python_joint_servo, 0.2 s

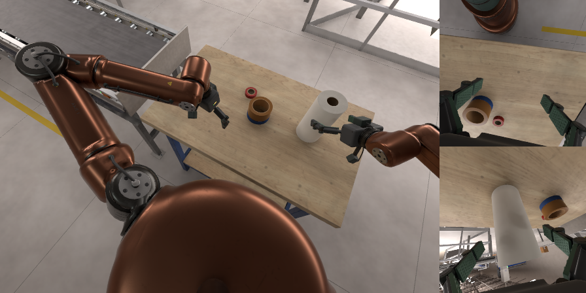R joints 80 73 -77 107 -103 33 -157, 653 -127 180, 60 47 -64, -61 79 0, 138. L joints 75 91 -68 144 87 -76 63, 452 292 149, 17 -2 -98, 15 99 0, 137. Torso joints 403. Camera 79 31 821, 37 22 -90, 50 -86 0
right.servo_j([1.395, 1.271, -1.340, 1.860, -1.797, 0.574, -2.740])
right.gripper.move(0.138)
left.servo_j([1.303, 1.593, -1.186, 2.512, 1.522, -1.322, 1.104])
left.gripper.move(0.137)
torso.move(0.403)

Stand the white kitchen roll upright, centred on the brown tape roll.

right.servo_j([1.374, 1.137, -1.358, 1.734, -1.865, 0.552, -2.723])
